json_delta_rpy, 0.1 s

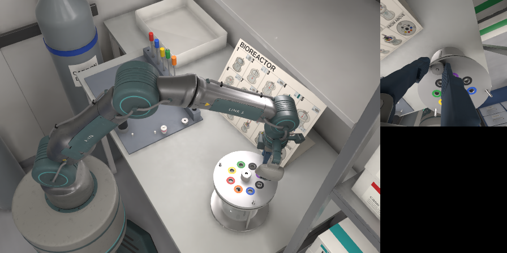R 398 -519 206, 0 0 -100, -91 -41 0, 31. Base. Camera -247 -668 1223, 50 34 -80, 56 -83 0

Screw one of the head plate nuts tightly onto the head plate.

{"arm": {"position": {"x": 0.0, "y": 2.0, "z": 0.0}, "rotation": {"roll": 0.0, "pitch": 0.0, "yaw": -8.8}, "grip": 0.16}}
